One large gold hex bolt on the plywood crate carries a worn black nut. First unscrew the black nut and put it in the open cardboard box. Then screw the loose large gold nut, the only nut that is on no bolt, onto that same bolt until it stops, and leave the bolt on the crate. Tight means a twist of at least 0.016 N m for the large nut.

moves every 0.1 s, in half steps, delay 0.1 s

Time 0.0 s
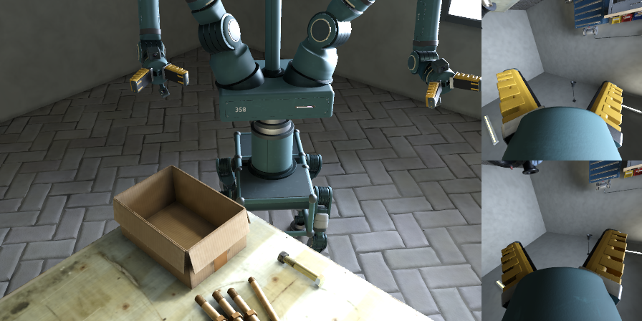C534 R444623514529507404596499529087e437544597 L636638520515507401594470512087e620555594

hold
L492510488505498505500
L480528471512496511500
L463544453521494519500
L451556440527490524500
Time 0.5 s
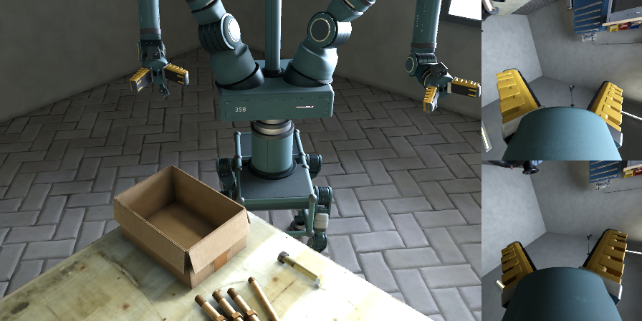C534 R444623514529507404596499529087e437544597 L633643515516514402596474512087e620556592

L454550449524490522500
L462536465517494514500
L472524478512496511500
L477518483510496508500
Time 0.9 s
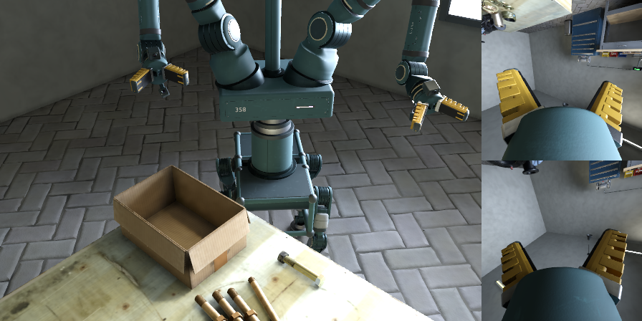C534 R444623514529507404596499529087e437544597 L624652506519531407598485515087e619558583

L476522480510496508500e487504473
L476524480510496508500e465498456
L479522483509496508500e439492442
L480516488507496506500e423488438
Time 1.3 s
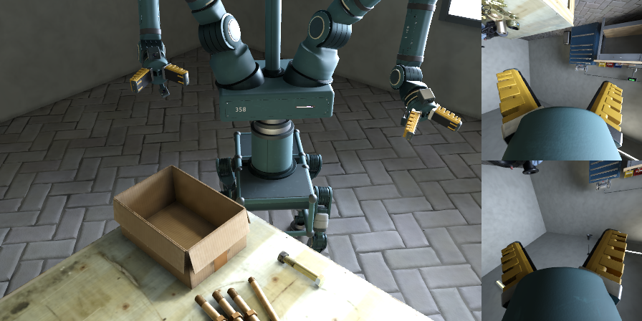C534 R444623514529507404596499529087e437544597 L619657502519540410598491517087e615559577

L484510488505496503500e418490443
L486510489505496503500e416494445
L486510489505496503500e414500451
L484510488505496505500e419504456
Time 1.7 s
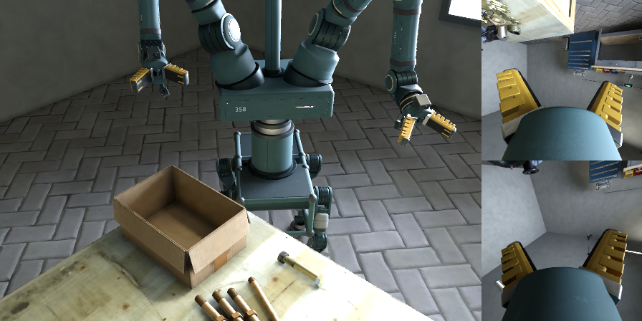C534 R444623514529507404596499529087e437544597 L615660499520544413598493519087e597557564

L484510488505496505500e423508461
L484510488505496503500e430510464
L484512488505498503500e437512470
L479516485507496506500e421520467
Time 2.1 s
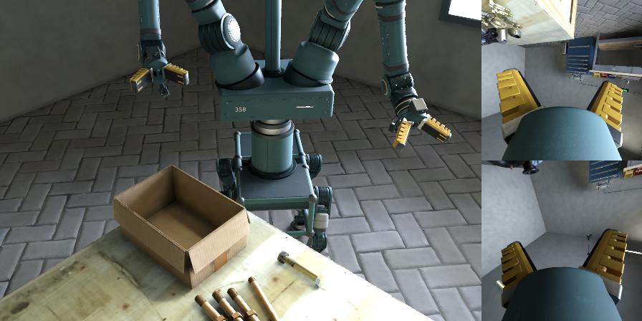C534 R444623514529507404596499529087e437544597 L612662497521548415598496521087e581558556

L460530475512492511500e373538454
L442538465516488512500e352550456
L429546458519486514500e363554470
L423552457521484517460e393546485
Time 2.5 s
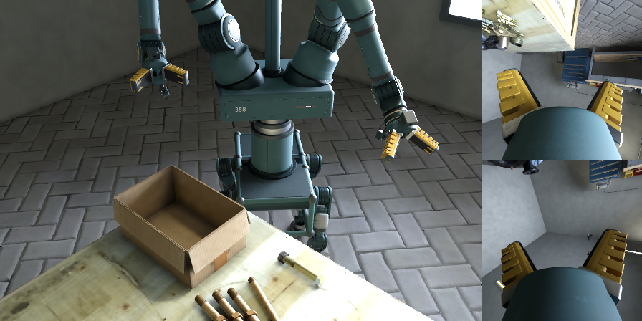C534 R444623514529507404596499529087e437544597 L602669491521558421596501527087e557566547

L418554456523484517460e420538493
L413554457523484515460e435536496
L417552459521484515462e446536496
L417552459521482515500e460536494
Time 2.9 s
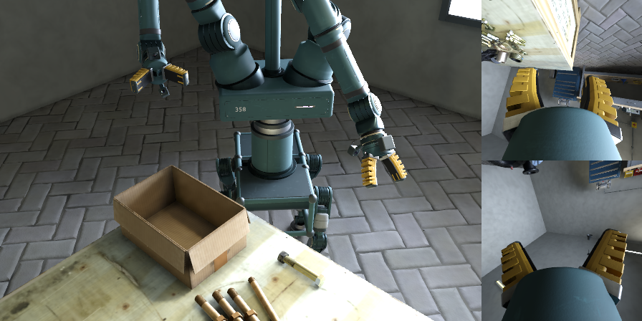C534 R444623514529507404596499529087e437544597 L584681481522573435592507539051e538575545

L417552458522482513500e482530488
L417552458520484512500e506526481
L415554457520482512500
L415554459520482511500e551530464
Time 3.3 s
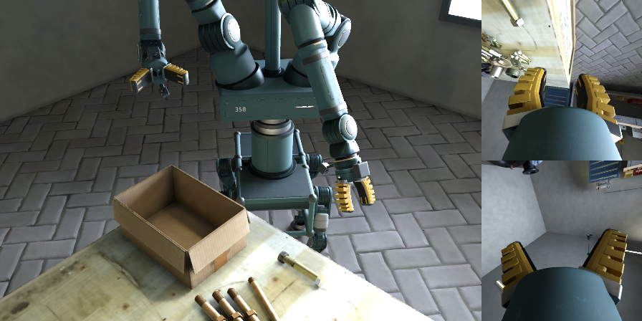C534 R444623514529507404596499529087e437544597 L565692472522584450585509552046e533582542

L415552457520482511500e562542458
L419548456518482510500e560556458
L419550458520482511500e546576459
L417552458521482509500e529598461
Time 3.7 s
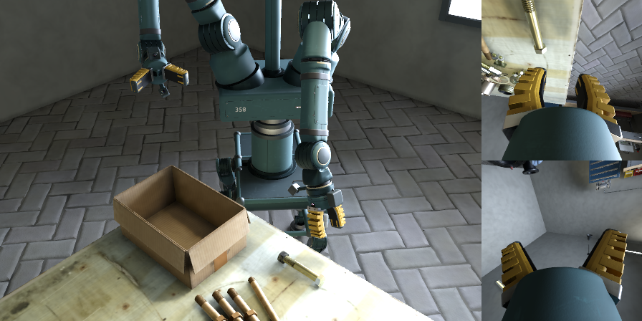C534 R444623514529507404596499529087e437544597 L547703463522592466576506565046e544592534

L428546462517484508500e518598471
L447534470511488504500e508584483
L469520483507494504500
hold
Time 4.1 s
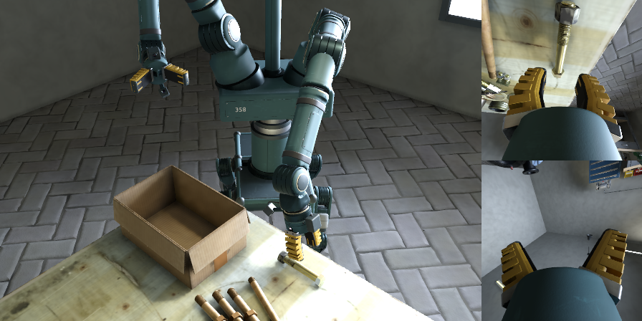C534 R444623514529507404596499529087e437544597 L533712455520596480568501573046e548612527

hold
hold
L500518498
L503540497
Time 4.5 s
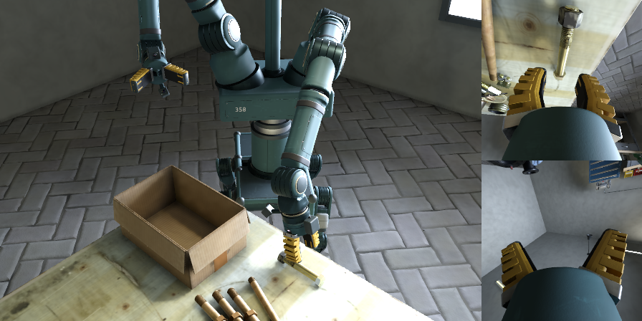C534 R444623514529507404596499529087e437544597 L532713455520596480568501573046e548615527

L505550497
L505550495
L505544495
L503536497
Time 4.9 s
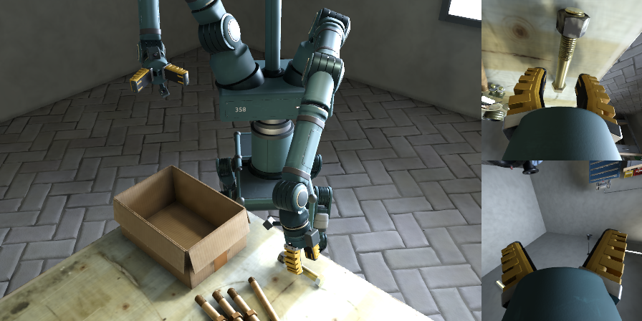C534 R444623514529507404596499529087e437544597 L533724454520596481568501573046e548624526

L503524497
L502514498
hold
L500502500
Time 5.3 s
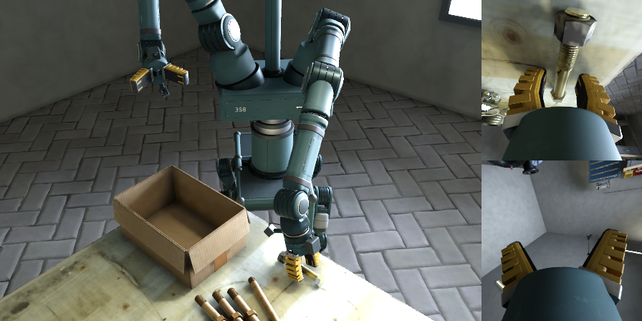C534 R444623514529507404596499529087e437544597 L534728454520596481568501573046e548631526

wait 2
L500502500
L500506500
L500510500
L500512500
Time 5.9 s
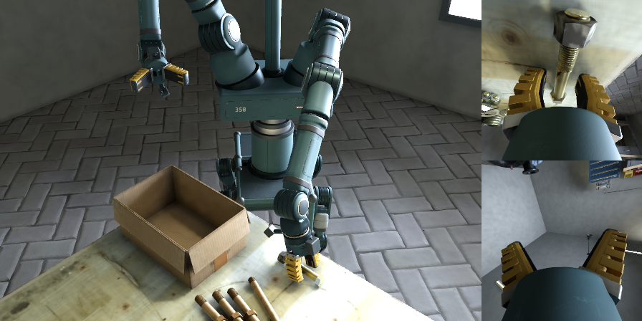C534 R444623514529507404596499529087e437544597 L534729454520596480568501573046e548631526

L500510500
L500500500
hold
hold
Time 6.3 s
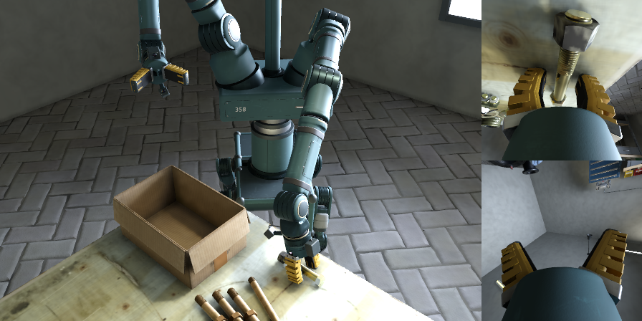C534 R444623514529507404596499529087e437544597 L534730454520596481568501573046e548633527

hold
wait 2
L500500500500500500460
L500500500500500500460
L500500500500500500460
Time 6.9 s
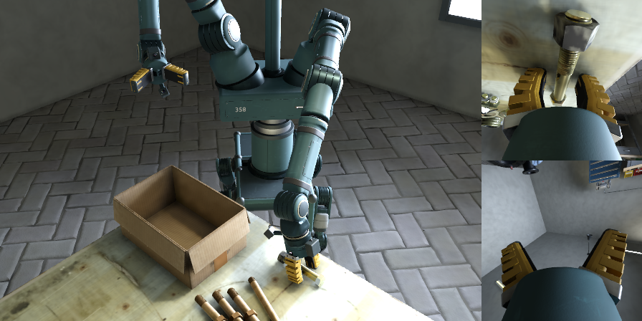C534 R444623514529507404596499529087e437544597 L534730454520596480568501573046e548633527

L498500500500500500460
L500502500500500500481
hold
hold
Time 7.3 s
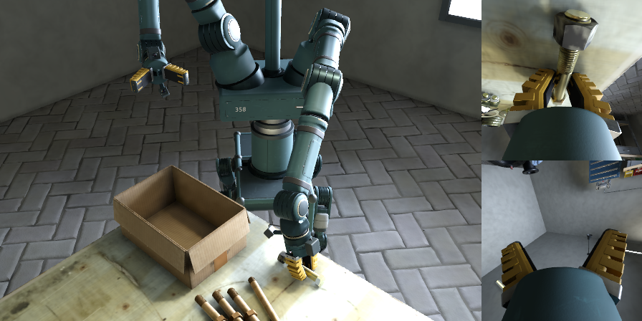C534 R444623514529507404596499529087e437544597 L534730454520596480568501573017e548632527

hold
R512512480513500488500 L498478502
R525526458526500473500 L495450503499498504500
R539538443537500461500 L492422507496492518500
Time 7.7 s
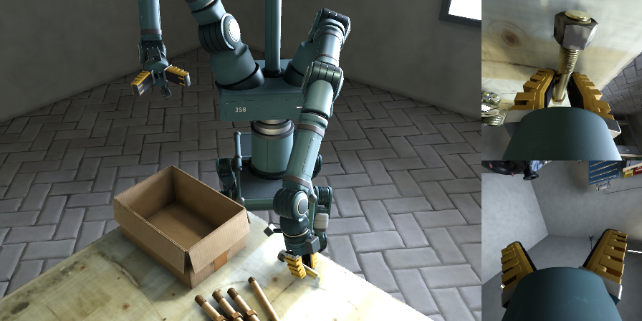C534 R446625511529511405595491529087e437544596 L533727454520596480568501573017e548630526

R550546439547502455500 L492412517496484530500
R562552440553506452500 L492422519493478541500e576408500
R569552445556510451500 L492444519491474549500e589434503
R571552454555512453500 L494460519491474553500e595456506
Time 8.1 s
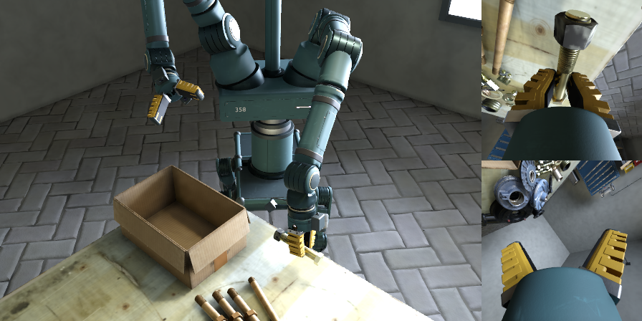C534 R457635498535532412586451516087e438547586 L532711457499597477556519581016e558610526

R574552461555516455500 L492464517490474555500e598472509
R578550470556520457500 L493472515491474553500
R582550473556524459460 L495478513491474553500
R581550475555526463460 L495484513491476553500
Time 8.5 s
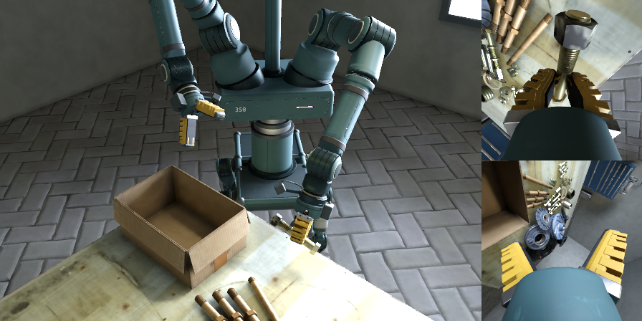C534 R474647489539554425564426479087e440551574 L530705461468589467527542587016e577603528

R585552477557528465460 L496488511491474553500
R584548479556532469461 L496492509491474553500
R585550477557534471500 L496496509491474553500
R585550475558536476500 L498500508491474553500
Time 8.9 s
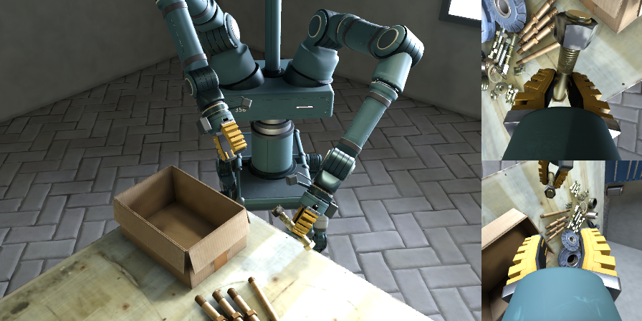C534 R492658484540572444534431436049e444557561 L529703464444568453491551585016e596610531

R580550472556538479500e537548432 L497502505491476551500
R578552470551538482500e532562429 L499500504491480543500
R573556467546536487500e525574430 L502500502493484531500
R551552472528522492500e524560448 L500500502497492516500
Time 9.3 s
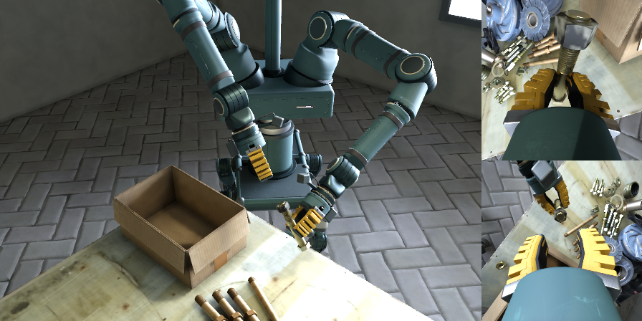C534 R510670477539585464503460408046e451569545 L529703465434544440461548578016e613632538

R528542484511510496500e524540466 L500500502499498506500
R514522493e514518485
Re505504497 L500498500
hold
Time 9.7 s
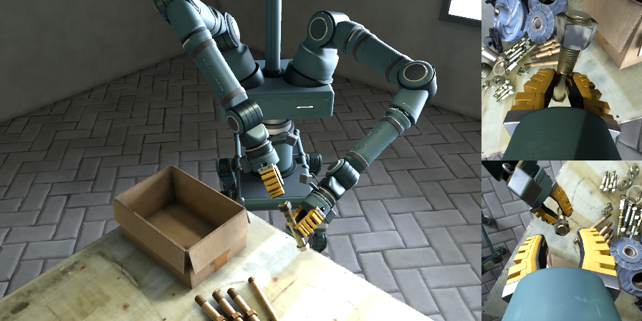C534 R516677474539587469495469405046e455578537 L529704465433541438457547577016e616639541

R498500502
hold
hold
R505514495
R511528488500498500500
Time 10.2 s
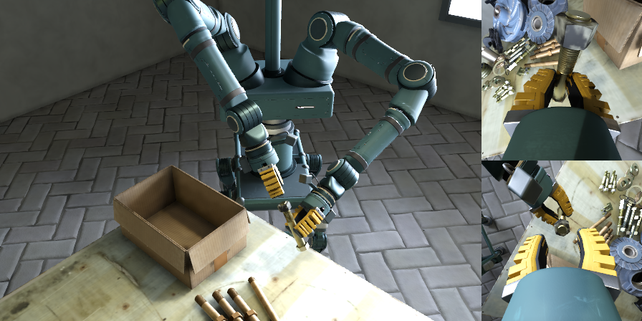C534 R516677474539587469495468405046e456578537 L528704465433541438457547577016e616638541

R515536487
R515534487
R515528489
R512522492
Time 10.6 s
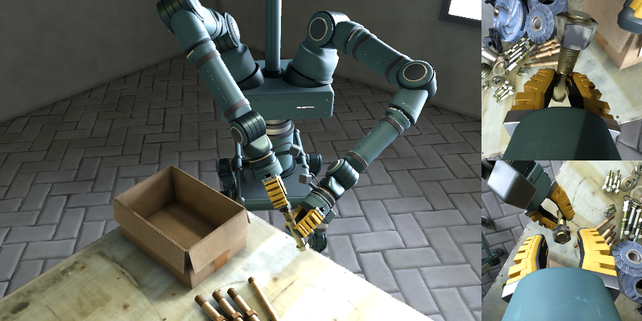C534 R518684471540587470496469405046e458584533 L528704465433541438457547577016e616638540

R507516495
R503510497
R500504498
hold
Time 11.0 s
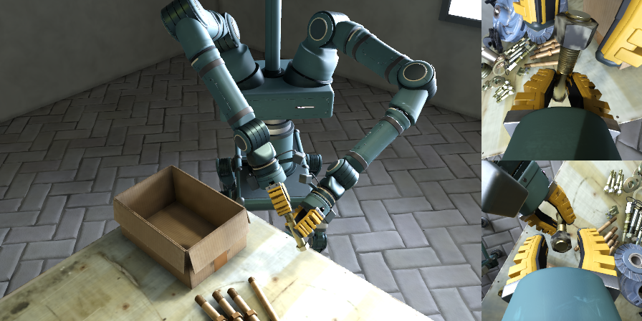C534 R520688470540587470496468405046e461587531 L528704465433541438457547577016e616638541

R500500500
hold
R500500500500500500476
hold
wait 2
